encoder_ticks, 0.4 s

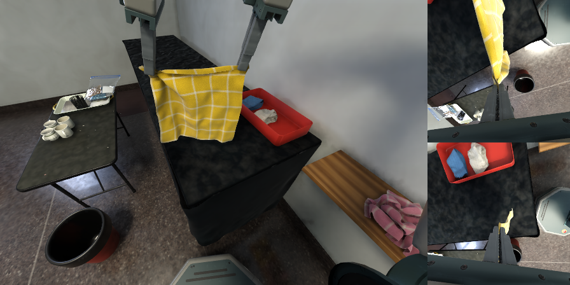R joints 129 36 -94 101 -62 88 -22, 560 -129 374, 20 17 -97, -98 3 -20, 3. L joints 134 20 -103 96 115 -102 -21, 557 114 373, 20 28 -94, -98 5 -19, 3. Torso joints 547. Base. Head -6 46. Camera 133 -8 524, 69 -7 -72, -10 -100 0
3511,2456,975,3200,1338,3049,1795,3,3575,2271,878,3140,3354,892,1805,3,547,0,0,2048,1983,2569

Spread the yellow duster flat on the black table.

3449,2398,958,2996,1281,3057,1613,0,3529,2197,830,2955,3295,905,1712,0,548,0,0,2048,1982,2569
